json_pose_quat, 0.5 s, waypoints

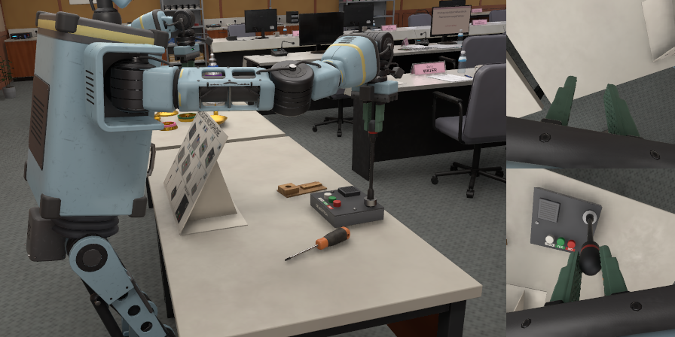R 623 -345 268, 0 -1 -100, 26 -97 1, 22. L 422 402 330, 1 0 -100, -76 -65 0, 34. Base. Camera -285 -1306 608, 46 82 -33, 86 -50 -4
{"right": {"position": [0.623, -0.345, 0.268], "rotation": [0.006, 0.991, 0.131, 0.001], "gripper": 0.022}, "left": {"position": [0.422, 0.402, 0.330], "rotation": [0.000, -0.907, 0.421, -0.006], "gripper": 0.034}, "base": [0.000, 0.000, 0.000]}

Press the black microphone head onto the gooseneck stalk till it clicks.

{"right": {"position": [0.623, -0.345, 0.270], "rotation": [0.005, 0.991, 0.131, -0.001], "gripper": 0.000}, "left": {"position": [0.422, 0.402, 0.331], "rotation": [0.001, -0.907, 0.421, -0.006]}}
